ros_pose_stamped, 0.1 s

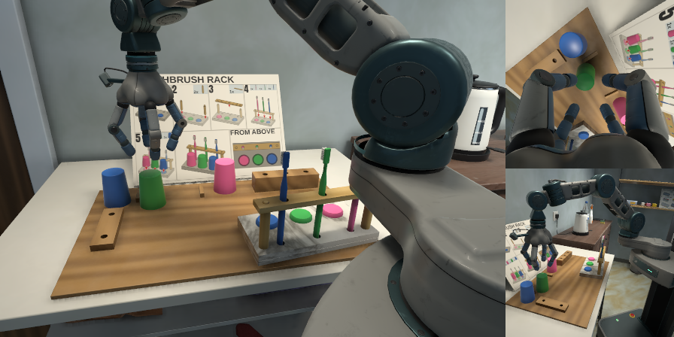R 673 -69 906, -1 0 -100, -41 -91 0, 65, tips 0 -42 157, 42 0 157, 0 42 157, -42 0 158. Base. Camera 87 300 1147, 58 -71 -40, -77 -64 3
pose: {position: {x: 0.6733, y: -0.0691, z: 0.9059}, orientation: {x: -0.978, y: 0.210, z: 0.004, w: 0.001}}
gripper: {position: 0.0649}
thumb: {thumb_x: 0.0000, thumb_y: -0.0421, thumb_z: 0.1573}
index: {index_x: 0.0418, index_y: 0.0000, index_z: 0.1572}
middle: {middle_x: 0.0000, middle_y: 0.0418, middle_z: 0.1572}
ring: {ring_x: -0.0418, ring_y: 0.0000, ring_z: 0.1576}
base: {forward: 0.0000, left: 0.0000, turn_left: 0.000}

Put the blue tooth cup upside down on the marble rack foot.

pose: {position: {x: 0.7117, y: -0.0301, z: 0.8968}, orientation: {x: -0.986, y: 0.167, z: -0.001, w: -0.002}}
gripper: {position: 0.0651}
thumb: {thumb_x: 0.0000, thumb_y: -0.0425, thumb_z: 0.1573}
index: {index_x: 0.0419, index_y: 0.0000, index_z: 0.1572}
middle: {middle_x: 0.0000, middle_y: 0.0419, middle_z: 0.1572}
ring: {ring_x: -0.0416, ring_y: 0.0000, ring_z: 0.1574}
base: {forward: 0.0001, left: 0.0000, turn_left: 0.000}
